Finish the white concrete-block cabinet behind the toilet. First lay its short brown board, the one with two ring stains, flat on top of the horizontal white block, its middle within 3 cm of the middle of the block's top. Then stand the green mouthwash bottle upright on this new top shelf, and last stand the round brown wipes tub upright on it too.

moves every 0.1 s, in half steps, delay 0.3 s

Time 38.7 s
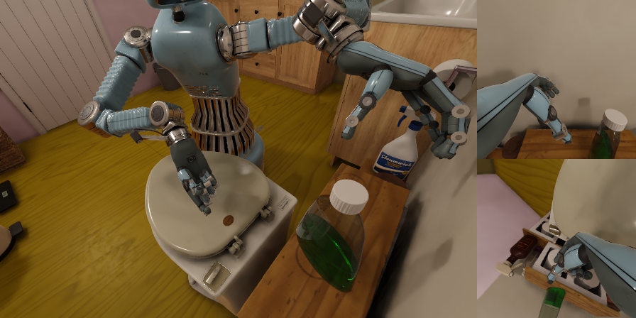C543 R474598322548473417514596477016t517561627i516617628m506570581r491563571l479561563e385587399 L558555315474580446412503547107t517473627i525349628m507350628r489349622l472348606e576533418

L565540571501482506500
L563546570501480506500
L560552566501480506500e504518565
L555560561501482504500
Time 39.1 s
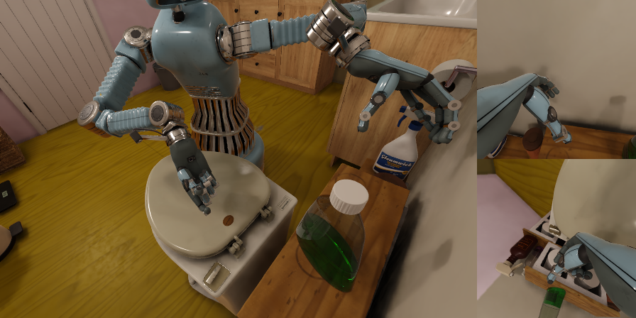C543 R474598322548473417514596477016t517561627i516617628m506570581r491563571l479561563e384587399 L573563331479579442406499534107t517473626i525349628m507350628r489349622l473349607e581539434

L552568556501484504500
L546578549501486504500
L541584544501484504500e497518533
L536588539501482504500e499516521
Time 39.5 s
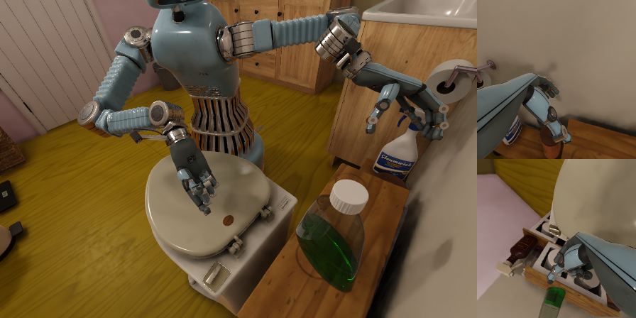C543 R474598322548473417514596477016t517561627i516617628m506570581r491563571l479561563e384587399 L587576345484578440402496520107t517473626i525349628m507350628r489349622l473349607e582545449

L532590532501482506500e498526511
L524590515499484506500e500528492
L514582497500488502500e504524472
L505562487500492502500
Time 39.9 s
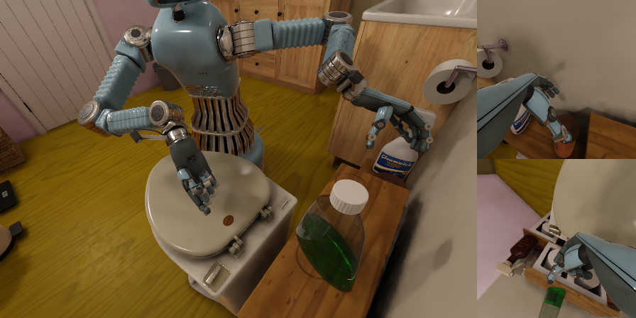C543 R474598322548473417514596477016t517561627i516617628m506570581r491563571l479561563e385587399 L596595354489578438401492508107t517473626i525349628m507350628r489349622l473349607e582550457

L498544480500494502500
L494524485
hold
hold
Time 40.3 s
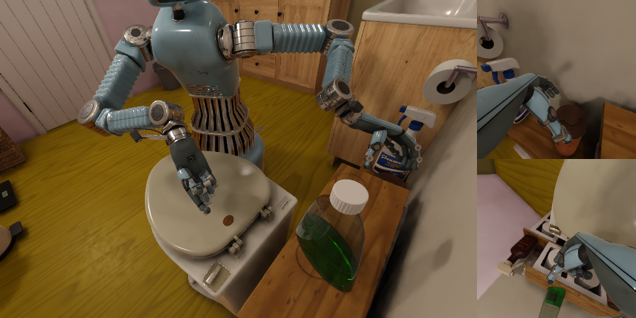C543 R474598322548473417514596477016t517561627i516617628m506570581r491563571l479561563e385586399 L599612353492577437401489500107t517473626i525349628m507350628r489349622l473349607e582556453

hold
L497516488
L495534477
L493540471
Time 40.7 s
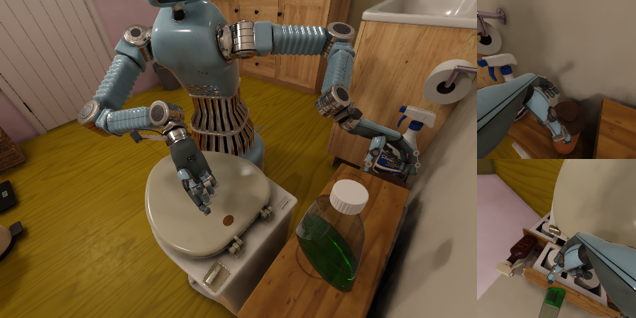C543 R474598322548473417514596477016t517561627i516617628m506570581r491563571l479561563e385587399 L598614351492578437401490499107t517473626i525349628m507350628r489349622l473349607e582557450

L494538473e494536466
L493530479e494534475
L495520487e497518486
Le498506492
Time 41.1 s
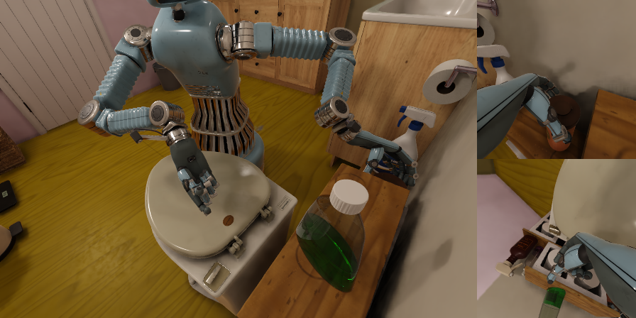C543 R474598322548473417514596477016t517561627i516617628m506570581r491563571l479561563e385587399 L597621346492578437401490499107t517473626i525349628m507350628r489349622l473349607e582560444

L500500500
hold
hold
hold
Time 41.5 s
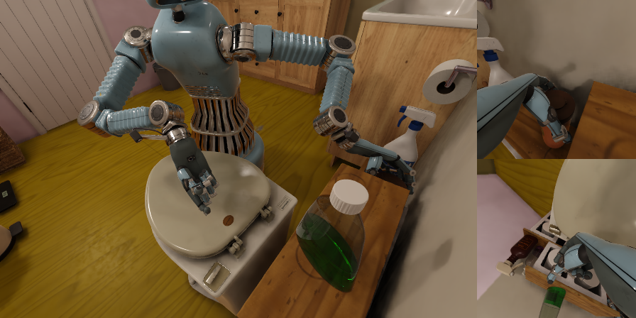C543 R474598322548473417514596477016t517561627i516617628m506570581r491563571l479561563e385587398 L596624344492578437401490499107t517473626i525349628m507350628r489349622l473349607e581565441

hold
L500500500t499495502i500511499m499511499r500512500l500508499
L500502500t499490502i500511500l500510499
L498502498t500490501i500511500m500512500r500512500l500510498
Lt500488499l499508498
L500500498t500492499i500505500m500501500r500505500l499504500
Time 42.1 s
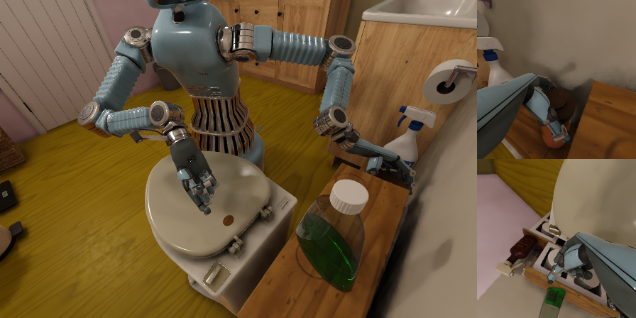C543 R474598322548473417514596477016t517561627i516617628m506570581r491563571l479561563e385587398 L596625344492578437401490499099t516471627i525356628m506355627r489356623l473354609e581565441

Li500504500m500499500r500504500l500503500
Lt500502500i500504500r499500500l500501500
L500496502t500502500i499504500m500504500r500501501
L499484506t500496502i499508501m500507500
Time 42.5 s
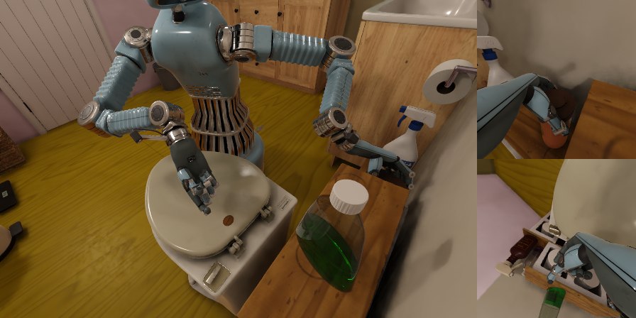C543 R474598322548473417514596477016t517561627i516617628m506570581r491563571l479561563e385587398 L596625343492578437401490499084t516462630i525363627m507360627r489363622l472363606e581565440

L499466513t500490502i499510501m500507500
L498442517t500488502m500506501
L498424519e506470527
Re500496500 L499408515e505466521
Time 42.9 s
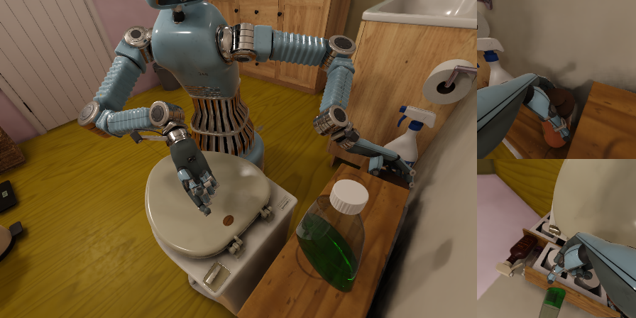C543 R474598322548473417514596477016t517561627i516617628m506570581r491563571l479561563e385587399 L596623344492578438401489499090t516467628i525362627m506359627r488361623l473365606e581565441

L498396511t500492501i500509501m500507500e502468516
L499394506e501476512
L499390506e502476508
L499390504
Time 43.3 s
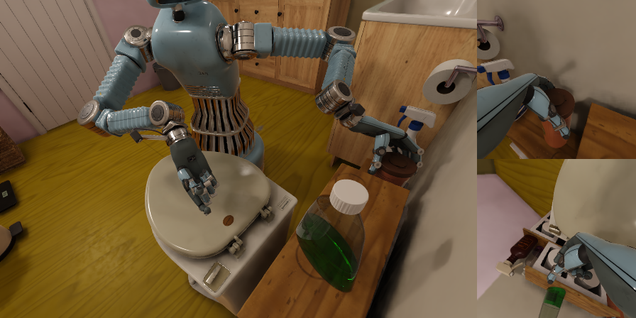C543 R474598322548473417514596477016t517561627i516617628m506570581r491563571l479561563e385587399 L596606348492578438401489499087t516464629i525362627m506359627r488361623l473365606e582559447

L499398504
R500506500500502500500 L498442502
R500498500 L498478502
hold
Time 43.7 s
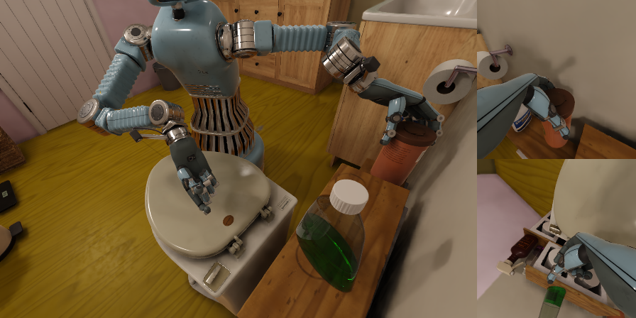C543 R474598322548473417514596476016t517561627i516617628m506570581r491563571l479561563e385586399 L596582349492578438401489499087t515464629i525362627m506359627r488361623l473365606e582554448

L500498500
L498496500
L488464492
L473428481e499472459
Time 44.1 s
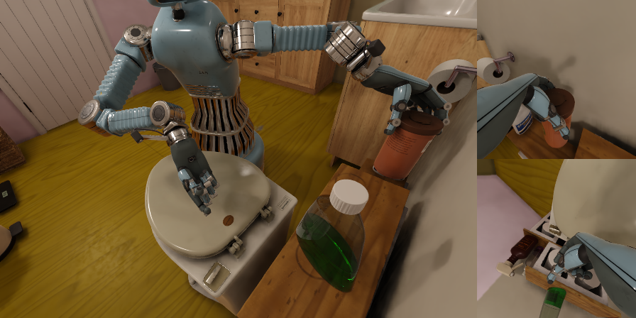C543 R474598322547472416514596476016t517561627i516617628m506570581r491563571l479561563e385586399 L596577349492578438401489499087t515464629i525362627m506359627r488361623l473365606e582553448

L451434464e496460435
L432466444e489458414
L423486433e483454409
L419500432
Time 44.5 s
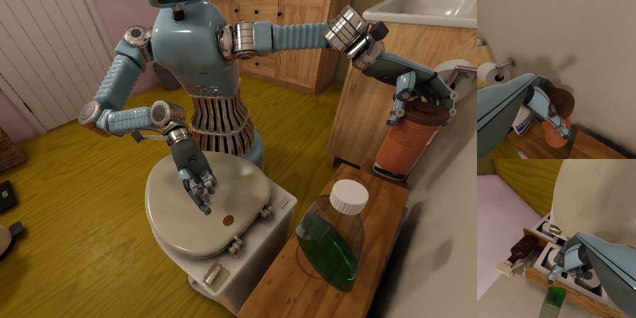C543 R475598322547472416514596476016t517561627i516617628m506570581r491563571l479561563e385587399 L592568346492578437401489499087t515464629i525362627m506359627r488361623l473365606e582550444

L424502435
L431502442500500500500
L445510455
L460520470
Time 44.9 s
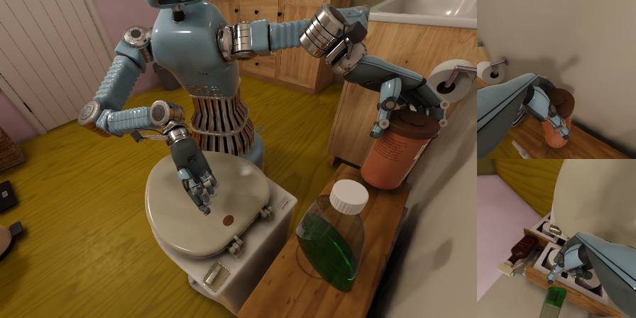C543 R474598322547472416514596476016t517561627i516617628m506570581r491563571l479561563e385587399 L574566331492578438401489499087t515464629i525362627m506359627r488361623l473365606e579541424

L478524485
R498498502 L493522495
L498512500
L500504502
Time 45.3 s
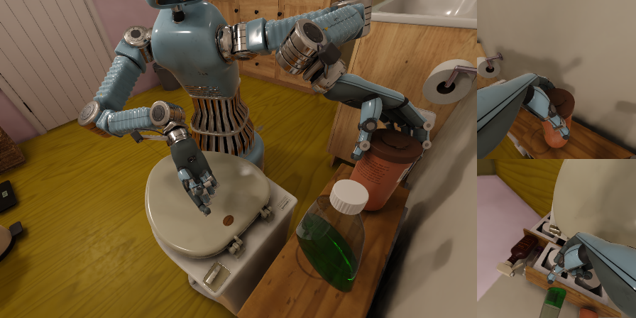C543 R474598322547472416514596476016t517561627i516617628m506570581r491563571l479561563e385587399 L564570322493578438401490499087t515464629i525362627m506359627r488361623l473365606e572533410

R500500500
hold
L500504502t501493501i499508501m500505500
Lt500498501i499503501m500502501
L500506502t500500501i500499500m500499500r500499500l500499500
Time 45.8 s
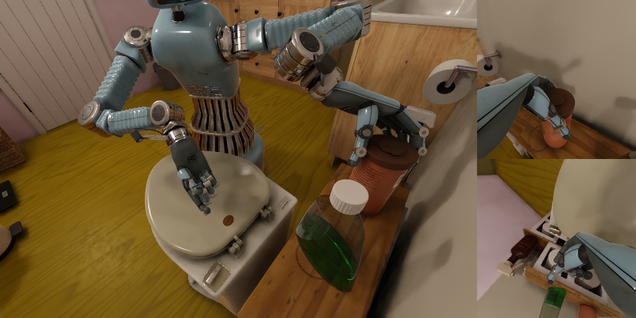C543 R474598322547472416514596476016t517561627i516617628m506570581r491563571l479561563e385587399 L563572321493578437401490499087t516464629i525362627m507359627r489361623l473365606e571533410

L502506502t500502499i500497500m500497500r500497500l500497500
L504504501t500505498i500494500m500495500r500494500l500496500
L504498501t500511497i500487500m500486500r500484500l500485500
Lt500513496i499488500l500484498
L502496502i499489500l499486495
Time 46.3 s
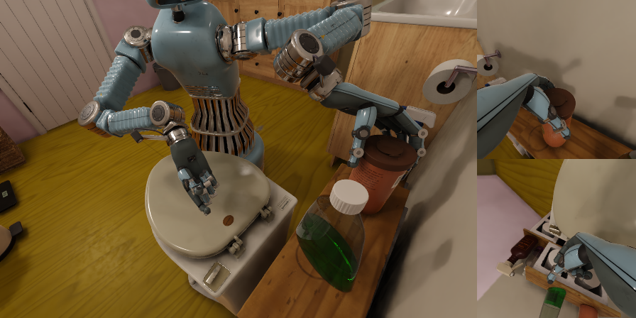C543 R474598322547472416514596476016t517561627i516617628m506570581r491563571l479561563e385587399 L563573321493578437401490499089t516465630i525361627m507358627r489360623l473363606e571533410

L503496503t500504499l501499500
L501494504t500499501l500499499
L499492504
L500482510
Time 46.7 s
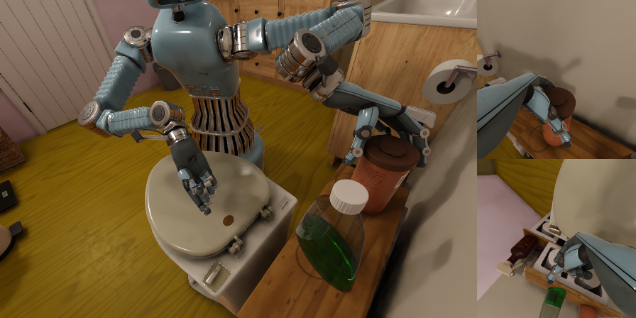C543 R474598322547472416514596476016t517561627i516617628m506570581r491563571l479561563e385587399 L564573321492578438401489499108t516479625i525347627m507345627r488345623l472345604e572533410

L500470518
L501454531
L503442538
L515454548
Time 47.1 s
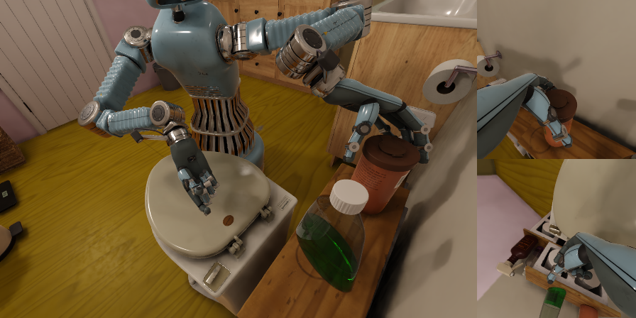C543 R474598322547472416514596476016t517561627i516617628m506570581r491563571l479561563e385587399 L564571323492578438401490499108t516477626i525344627m507344627r488344623l473347605e572534411

L529478557e523524548
L534500552
L530512540
L519512520
